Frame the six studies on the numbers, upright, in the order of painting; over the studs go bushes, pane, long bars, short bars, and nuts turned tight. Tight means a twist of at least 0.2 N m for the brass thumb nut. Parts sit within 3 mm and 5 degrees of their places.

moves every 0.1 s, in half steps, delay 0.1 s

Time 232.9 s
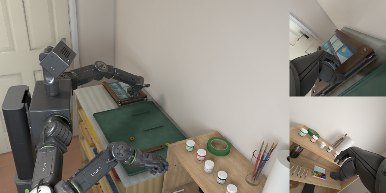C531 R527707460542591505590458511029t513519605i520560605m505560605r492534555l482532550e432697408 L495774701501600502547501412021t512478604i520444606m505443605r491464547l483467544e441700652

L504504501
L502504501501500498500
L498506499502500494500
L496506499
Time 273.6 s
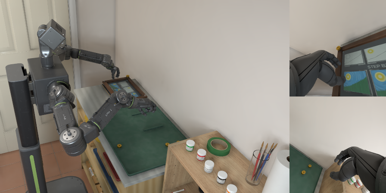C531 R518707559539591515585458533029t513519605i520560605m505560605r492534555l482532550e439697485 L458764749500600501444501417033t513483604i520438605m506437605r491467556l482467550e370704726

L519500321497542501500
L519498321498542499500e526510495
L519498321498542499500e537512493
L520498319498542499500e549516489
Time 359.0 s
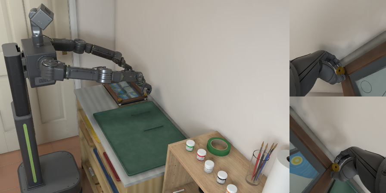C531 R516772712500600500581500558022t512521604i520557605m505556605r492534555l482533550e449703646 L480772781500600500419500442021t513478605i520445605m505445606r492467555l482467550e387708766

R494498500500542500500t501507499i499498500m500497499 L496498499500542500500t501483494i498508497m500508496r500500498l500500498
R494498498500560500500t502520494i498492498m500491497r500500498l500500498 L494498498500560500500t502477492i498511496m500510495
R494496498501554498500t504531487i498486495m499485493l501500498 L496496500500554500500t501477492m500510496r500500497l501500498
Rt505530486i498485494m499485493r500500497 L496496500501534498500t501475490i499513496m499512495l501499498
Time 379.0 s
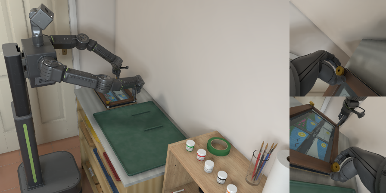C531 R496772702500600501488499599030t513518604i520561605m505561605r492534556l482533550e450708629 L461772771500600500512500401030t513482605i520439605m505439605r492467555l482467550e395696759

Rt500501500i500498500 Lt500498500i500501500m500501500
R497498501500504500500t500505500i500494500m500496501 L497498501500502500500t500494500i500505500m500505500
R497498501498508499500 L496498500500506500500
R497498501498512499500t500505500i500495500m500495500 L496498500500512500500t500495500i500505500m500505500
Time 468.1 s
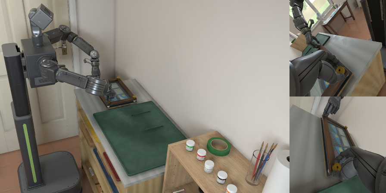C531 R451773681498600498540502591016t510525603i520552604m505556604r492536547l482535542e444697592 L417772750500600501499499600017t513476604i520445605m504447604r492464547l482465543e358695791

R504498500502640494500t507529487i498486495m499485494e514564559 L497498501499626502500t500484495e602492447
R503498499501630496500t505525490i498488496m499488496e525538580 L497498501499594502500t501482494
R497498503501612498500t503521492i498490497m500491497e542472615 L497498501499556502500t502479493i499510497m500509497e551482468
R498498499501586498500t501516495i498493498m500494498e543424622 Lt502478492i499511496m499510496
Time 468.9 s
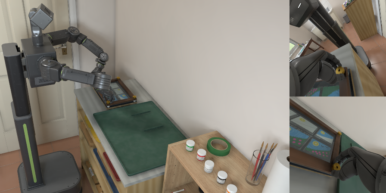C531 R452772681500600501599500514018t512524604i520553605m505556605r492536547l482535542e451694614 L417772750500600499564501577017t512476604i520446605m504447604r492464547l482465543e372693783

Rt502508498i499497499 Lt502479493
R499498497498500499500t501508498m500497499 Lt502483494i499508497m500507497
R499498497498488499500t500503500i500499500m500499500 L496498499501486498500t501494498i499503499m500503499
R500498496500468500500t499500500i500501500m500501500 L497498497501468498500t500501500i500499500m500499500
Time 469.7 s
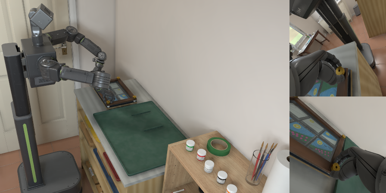C531 R452772681499600500592501539023t513521605i520555605m505557605r492536547l482535542e450692608 L417772750500600500541500591022t511479604i520444605m504445605r492464547l482465543e367693787

R497498497502358501500m500501500e475484431 L499498497500362500500i500498500e403490540
R494498500504360501500t500498500e494440487 L500496500498366499500m500497500r500501502l500501502e412492533
R497494501506384500500i500502500m500500501r500500501l500500501e507424526 L500496500496388499500i500499500r500502503e429498524
R501494503507416498500e516412560 L501496498497418497500m501498500r500502506l501502504e453496516
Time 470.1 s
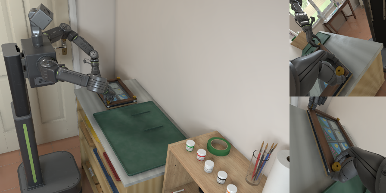C531 R451773680499600497531503595029t512518604i520559605m505560605r492536547l482535542e447686598 L417772750499600502462498592028t512482604i520441605m504441605r492464548l482465544e350690794

R508494501505444498500e513432556 L499496497497442497500l500500503
R508496501503456497500r500499501e507470531 L499498497499456497500r500500503l500500503
R504496500501460498500r500500503l501499503e501516498 L499498497501460498500r500500502l500500502
R500498500501460498500r500498505l501498504 L499498497500462500500i500499501r500500502e503478499
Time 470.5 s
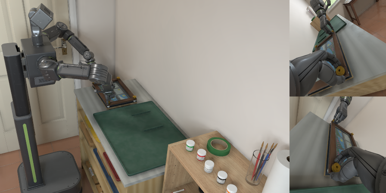C531 R452772681500600499498501600030t512518605i520560605m505560606r492535548l481535543e448679603 L417772750500600500433500574029t512482604i520440605m505440605r492466553l482466548e347687795

R494498500502458501500r500499503l501498504e491572462 L497498497500460500500e495488502
R496498499502444501500r500500503l500500503 L496498494499448502500t501500500l500500501e470532510
R496498499502430501500m500501500r500500502l500500502 L497500497500432500500
R496498499502416501500 L498498499500418500500
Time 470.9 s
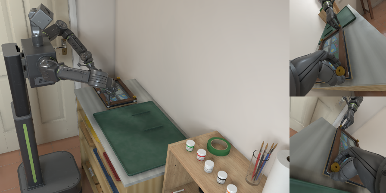C531 R452772681500600499478501597030t513518605i520560605m505560606r492534552l482533548e448687599 L417772750499600500420499560030t512482604i520439606m505440605r492466555l482466549e346686795

R496496499502398501500r500500502l500500501 L502498505501400498500
R496498499500380500500r500500501l500500501e521534574 L504496506501384496500l501501500
R496498499500368500500e526520600 L505496504501370496500
R498498499500362500500r500499501 L504494501502364494500l500501501
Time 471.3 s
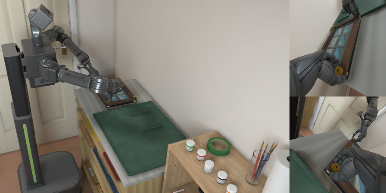C531 R452772681501600500433501574030t513518605i520560605m505561606r492535555l482533549e449696603 L417773750497600500401497515030t513482604i520439606m505440605r492466555l482467550e340698796

R498498499499374502500e520500610 L502496501502374494500e565552476
R498498499499390502500e514484604 L500498496501392496500e588508476
R498498499500416500500e509474587 L499498497501418498500e602456475
R499498497498446499500 L498498499503450499500e582442482
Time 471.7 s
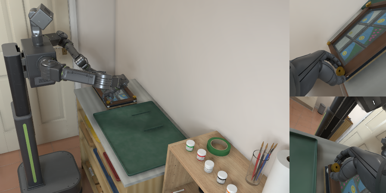C531 R452772681499600500400499507030t513518605i520560605m505561606r492534556l482533550e452695622 L417772750500600499417499444030t513482604i520439606m505440605r492466555l482468550e352704792

R501498498
hold
hold
hold
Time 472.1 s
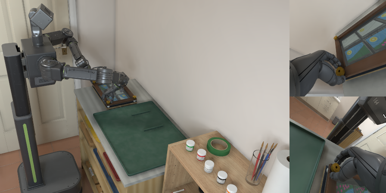C531 R452772681500600500400499490030t513518605i520560605m505561606r492534556l482533550e452693626 L417772750501600500427500431030t513482604i520439606m505440605r492466555l482468550e358699790

R498500499501504498500t500503500i500498500m500497500 L498500499500504500500t500499501i500503500m500501501
R498500499501508498500t500506500i500495500m500494500 L498500499500508500500t500496501i500506500m500504501e501484503
R496500499500514500500 L498498499500514500500t500495500i500506500
R498498499500518500500t500504500i500495500m500495500 L498498499500518500500t500494500m500505500
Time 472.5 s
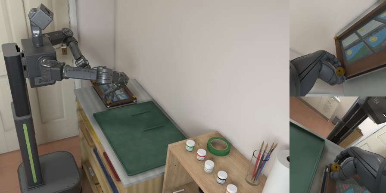C531 R452772681500600500400500492024t513521605i520557605m505557606r492534556l482533550e452693625 L417772750500600500426500433025t513480605i520443606m505442606r492466555l482468550e358697791

R496498499500528500500t501508498i499498499m500497498r500500499 L498498499500528500500t500490497i500504498m500504498l501500499
R498498499500542500500t502521493i499492498m499491496r500500498l500500498e498496471 L498498499500542500500t502478493i499510497m500509496r500500498l501500498
R498498499500572500500t504531486i498487495m499486493r500500497l501500498 L498498499500576500500t503469486i498515494m499513493
R498498499500600500500t504531486 L498498499500610500500i498514495r500500498l501500498
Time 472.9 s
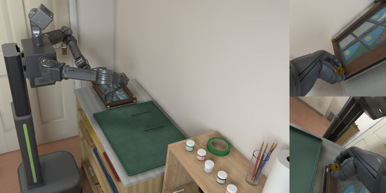C531 R452772681500600499400500509018t512523604i520554605m505554605r492534554l482533549e452693621 L417772750500600500416500446018t514477604i520447605m505445604r492466554l482468549e354695792

R496498499500622500500t504528487m500488494r500500498l501500498e486486407 L497498501500634500500r500500498l501500498e420480523
R496498499502626501500t504526489r500500498 L497498501500642500500t501472488i498512496m500512495r500500498e440474518
R496498500502608501500t504523490i498490496m500490495r500500498l500500498e481490420 L497496501499620497500t500474489i498511496m501511496r500500498l500500498e465476508
R497496501502580501500t504520492i498492497m500492496r500500498l500500498 L500496500498590495500t499479492i498510497m501509497r500500498l500500498
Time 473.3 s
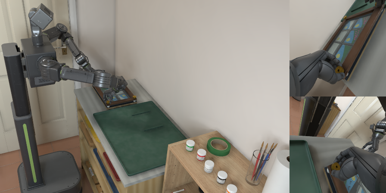C531 R452772681500600499419501559017t511525604i520554605m504554604r492534552l483533547e451692610 L417772750498600501400498503016t515474604i520447605m504445604r492466552l483468547e345692795

R497496501502558501500t503518494i499493498m500493497r500500498 L500496500498564495500t499482493i498508497m501508497r500500498
R497496501502546501500i499493498r500500498l500500498 L501498498497552497500t498485495i498507498m500506498r500500498l500500498
R498496499502542501500t503521492i499491497m501492497r500501498 L500498500498546499500t498488497i499505499m500504499r500500498l500499498e560424478
R498498499501542498500l500501499e493490480 L501498503500544500500m500505498e556442477
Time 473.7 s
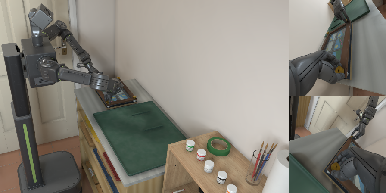C531 R452772681500600500450500587018t512524604i520554604m504554604r492533549l482533544e448690601 L417772750500600500413500549017t513476604i519447605m505445604r492466550l482467545e348682794

R496498499501542498500t504525491i498488497m500489497l500501499 L503498503503544499500t499487496r500499498e525486490
R497498501501544498500t504527489i497486496m499487495r499501499 L502498501503546499500t499488496i499504498l500499499
R497498501500544500500t505528488m499486494l500501499 L500498500501550498500t498489496
R499498502500546500500t505524491i498488496m500487495 L500498500498552499500t497486495i499505498r499499499
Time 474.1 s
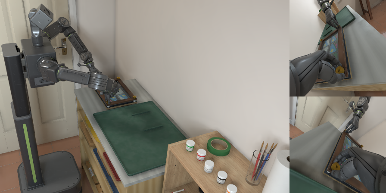C531 R452772681500600500469500595017t511525604i520554605m505555605r492534548l482534543e448688599 L417772750500600501425499566018t514476604i520447605m505445604r492466548l482466543e351680793

R499498502500548500500t504520494i499490497m501491497r500501499e506436534 L500498500498554499500t498478492i499509497m500508497l500499500
R498498499500546500500t502516495i499492497m501493497e505446532 L500496500498554499500t500470486i498514495m500513494r500499500
R491500501499552502500t501512497i498495499m501496499r500501499 L498496499498562499500t500469485r500499500
R493500502499570502500t501509498i498496499m500497499 L499496497500580500500t500469486i498515495m499515494
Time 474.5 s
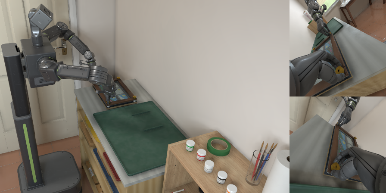C531 R452772681501600500497500600018t513524604i521554605m505554605r492536547l482535543e448680602 L417772750500600500449500586016t514475604i520447604m505445604r492465547l482465543e349691794

R498500499500590500500t502507498i499497499m500497499 L500496496500600500500t500470486m499514494
R504498495501612498500t506507498i500500499m500497499r500500501l500500501 L498496495500620500500t499473488i498513495m499513495e583528468
R508496495501626496500t506508498i500501500m500495498r500500502 L498498495499636502500t498476491i498509497m500509497e601516455
R508496497501636496500t504511497i499497499m500492497 L498498495499636502500t497483494i498505498m500506498
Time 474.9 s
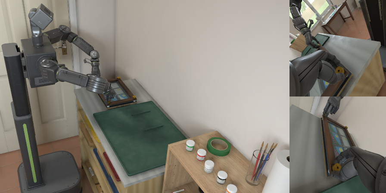C531 R451773681498600498541502591019t512524604i520554604m505556606r492536547l482535543e445696593 L417772751501600501500499600016t514476604i520448604m504446604r492464547l482465543e358695791

R506496496502638494500t503520493i499491497m500487495l501499501e516558560 L498498495499626502500t496488496i499503499m501503499e602492445
R503498497501630496500t503530487i498485495m499483493e526536583 L498496495499592502500t496491498i500501500m501502500
R498498499501616496500t502531486r500500499e542470619 Lt496492498
R499496497501584498500t502530487l500501499e537442611 Lt497488497i500503499m500504499
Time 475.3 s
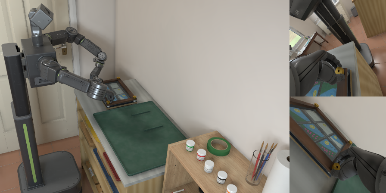C531 R452773681499600500591501541016t515525604i520553604m505554605r492536549l482534544e448702604 L417772751501600500559500581018t512477604i520447605m505445605r492464547l482465543e371694784

R500496496t501526489i499488496m500486494 L497498497
R500496494499522497500t501522492i499491497m501488495r500501499
Rt500516494i499494498m501491496 Lt498489497
Rt499509497i499497499m500494498r500501499l500500499
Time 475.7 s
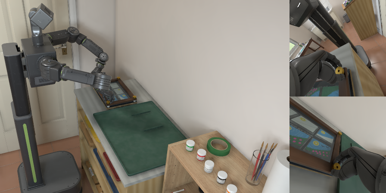C531 R452773682500600501599500514016t514525604i520553605m506555606r492536548l482535543e451696613 L417772751500600499564500577018t512477604i520447605m505445605r492464547l482465543e372693784

Rt498505499i499499500m499496499r500500499 Lt499488496
Rr500499500l500500501
R500498496498494499500t499504499i500499500m500497499l500500501 L499498497502496501500t499492498i499502500m500503499
R500498496498480499500t500501500i500499500m501499500r500500501e500486489 L500498496502482501500t500499500i500501500m500501500
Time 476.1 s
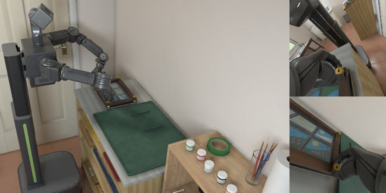C531 R452772681500600500599500514019t513524605i520554605m505556606r492536547l482535543e451695613 L417772751500600500563500577018t512477604i520447605m505445605r492464547l482465543e372693784

R500498494500456500500t501500500i500500499m501500500r500501500 L502498494502456501500t500501500i500499500m500499500e480500514
R500498496500420500500t500499500i500501500m500502500l500500499 L501498496500422500500t500502500i500499500m500499500
R499500497499390502500t499499499i500502499m500503499e476490407 L501498496500392500500t500502500i500498500m500498500e434492539
R499498497500370500500t499498499i500503500m500503499e469492402 L499498497500372500500t500502500i500498500m500497500
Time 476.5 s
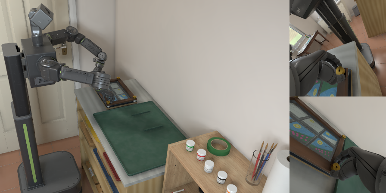C531 R452773681499600499589501546023t514522605i520556605m506558606r492537547l481535543e450692606 L418772750500600501534499594023t513479604i521445605m506443606r492464547l482465543e366693787

R499498497500362500500t499496499i500505500m500504499r500499502l501499502e469494409 L498498499500364500500t500503500i500495500m500496500r500500501l500501502
R497498497502358501500t499496500i500505501m500503500r500499503e478478445 L498498499498362499500r500503503l501502503e410484538
R496496500504368501500r500498505l501498505 L497498501498372499500r500502505l500502504e422486530
R499496504506396500500r500499503l500500503e512422537 L498496499496400499500i499499500r500501503
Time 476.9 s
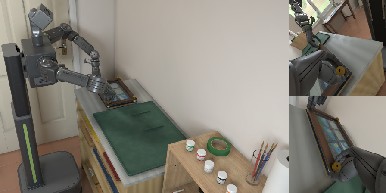C531 R451773680499600497542503591030t513518604i520561605m506560605r492536550l482534544e446691596 L418772750499600502471498596029t512482604i521440605m506440606r492466549l482467545e356690792

R503496503507428498500r499500503l500499502e517414562 L498498499496428499500r500500502l500500502
R508496501505450498500i500499500m500501501r500500502l500500501e513438556 L499498497499448497500r500500502
R507496498503458499500m499501501l500500501e506480524 L499498497501456498500l501500501
R504496500501460498500t500501500l500500501 L497498497501458498500r500500502l501500501e524448488
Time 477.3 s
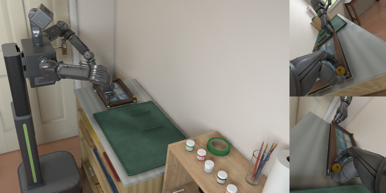C531 R452773681500600499498501600032t513517604i520561606m505562606r492535553l482533548e448679603 L418772750500600500432500574030t512482604i520440605m506439606r492466553l482467548e349685794

R498496499502458501500m500499500r500500501l500500501 L498498499500458500500r500500502l500500501e527446487
R494498498502454501500m500499499l500500501e495574464 L496498494497458501500l500500502
R494498498502448501500l500500501 L496498494497452501500
R496498499502444501500r500499501 L496500494498446499500r500500501
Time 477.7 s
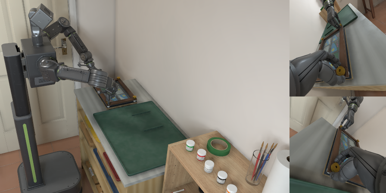C531 R452773681500600500474500597030t513518604i520561606m505561605r492535554l482533549e448688599 L418772750499600500417499556030t512482604i520440605m506439606r492466555l482467550e351680793

R496496499500440500500 L499498502501440498500
R497498501500436500500l501500501 L500498506503434499500
R498500499500414500500 L502498507503414499500e475566503
R499500497500392500500 L501498503501392498500
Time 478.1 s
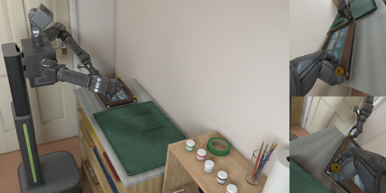C531 R452772681500600499442501582030t513518604i520561606m505561605r492534555l482533550e448694601 L417772750498600500403498525030t512482604i520440605m506439606r492466555l482467550e342693796

R498498499502374501500e524522595 L502496501501374496500
R498498499502366501500e523508607 L502496501501366496500e559550480
R497498501502374501500e519492612 L500496500501374496500e578536474
R498498499500390500500e515478606 L501496498501392496500e600496468
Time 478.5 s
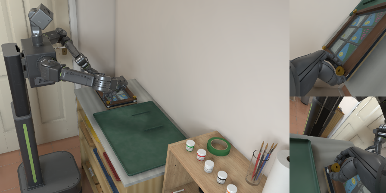C531 R452773681500600500404500526030t513518604i520561606m505561605r492534555l482533550e451696615 L418772750499600499409499458030t512482604i520440605m506439606r492466555l482467550e348702793

R498496499498424499500 L499498497501426498500e585474473
R499496497498458499500
L496498500502482501500
hold
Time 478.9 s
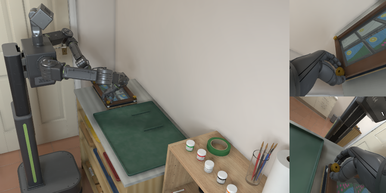C531 R452772681499600500400499494030t513518604i520561606m505561605r492534555l482533550e452694624 L418772750501600499427500431030t512482604i520440605m506439606r492466555l482467550e358699790

hold
hold
hold
R500500500500504500500t500504500i500494499m500496500 L498500499500506500500t500495500i500505500m500506500
R497500501500508500500i500494499 L498500499500510500500e502486501
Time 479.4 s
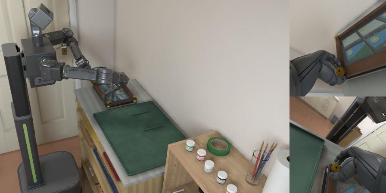C531 R452772681500600500400500494030t513518604i520561606m505561605r492534555l482533550e452694625 L418772750500600500428500430030t512482604i520440605m506439606r492466555l482467550e359698790

R497500501500512500500i500495500m500496500 L496500499500514500500t500495500i500505500m500506500
R498500499500518500500t499503500i500497500m500496500 L496498499500518500500t500497499i500501499m500501499
R498498499500528500500t500505499i500499500m500498499e499494485 L498498499500528500500t501487496i499505498m499505497r500500498l500500499
R498498499501542498500t501518495i499493498m500493497r500500498l500500498 L498498499500542500500t502478492i499509497m499510495l501500498
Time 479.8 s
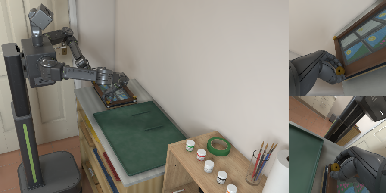C531 R452772681500600500400500501021t513521604i520555605m505556605r492534555l482533550e452694623 L418772750500600500423500436021t513478604i520445605m505445605r492466555l482467550e357696791

R498498499501570498500t503523492i498490497m500491496 L498498499500576500500t502477491i499510497m499511495r500500497
R498500499500598500500i498489496r500500497e491492424 L497498501500610500500t501475490i499511496m500512495l501500498e423478526
R496498499500618500500l500500498 L497498501500634500500t501472488i498513496m500513494r500500498l501500498e417478526
R496498499500624500500t504525489i498487495m500490496r500500498 L496498500500642500500t501470486i498514495m500514493r500500498e437474519
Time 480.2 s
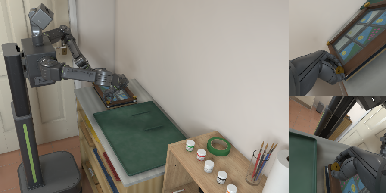C531 R452773681500600500408501538017t512524604i519554605m505554604r492534553l482533548e451692613 L417772750499600500404499473017t514476604i520446604m505446604r492466553l483467548e348693794

R496498500502604501500t505529487i498486495m499489495r500500498l501500498e482494424 L498498499499620497500t501469486i498515495m500516493r500500498l500500498e466474511
R497498501502578501500t506530486i498485494m499488494r500500498l501501498 L500496500498590495500t501471487i498516494r500500498l500500498
R497498501502556501500m499488495r500500498 L500496500498564495500
R497498501502546501500t506528488i499486495m500490496r500500498l500500498 L499498497497552497500t502475490i498512496m498513495r500500498l500500498
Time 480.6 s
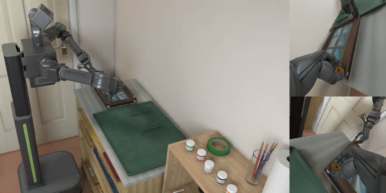C531 R452773681500600499441500581017t511524604i519554605m504553603r492534550l483534545e449690603 L417772750499600500406499535017t512475604i519447604m507445605r492467550l482467545e344688795

R497498501502542501500t506526489m501491497r500500498l500500498e494498476 L498498499498546499500t502478492i499509497m498511496r500499498e560422478
R496498500502540501500t505524490i499489496m501493497e490500477 L499498502500544500500t502482494i499507498m498510497l500499499e556438477
R496498500500540500500t505521492i498490497m500495498r499501499l500501499e491502479 L501498503503546499500t502484495i500506498m499509497l500499499e525484490
R496500500498550499500t505518494i498492497m500496498 L502498501503556499500t502486496i499505499m500508498r500499499
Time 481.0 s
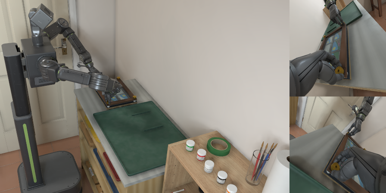C531 R452773681500600500461500592017t512524604i521554605m505553604r492534548l482534543e448690599 L417772750499600500419499558017t512476604i520447605m505445605r492466548l482467544e352679793

R496500500499560497500t505515495i498493498m500496499e499466497 L498498499501570498500t500487497l500499499
R496500500498568499500t505514496r500501499e498472495 L496498500498580499500t498486496i499505499
R493500502500576500500t505517494i498490497m500494498 L496498500496590499500t498485495r499499499
R493500502502586501500t505523492i498488496m499492497r500501499 L496498499496602500500t498487496m500506497
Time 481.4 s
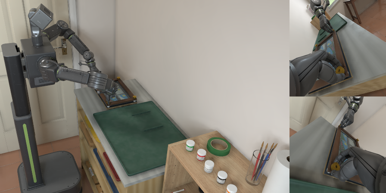C531 R452773681500600499493501600018t512524604i520555605m505554604r491535548l482535543e447686597 L417772750500600501444499583018t514476604i520446605m505446606r492465547l482465543e349690794

R496500500503596499500t506527489i498486495m499490496r500501499 L496498499497612501500t498489497
R497498501501610496500t507529487i498485494m500488495 L496498499497626501500t498486496i499506498m499507497r500499500e581532467
R502498501501624496500t509529487 L494498498498638499500t498483495i499507498m499509497e601516455
R502498501501632496500 L496498499498636499500t499481494i499508498
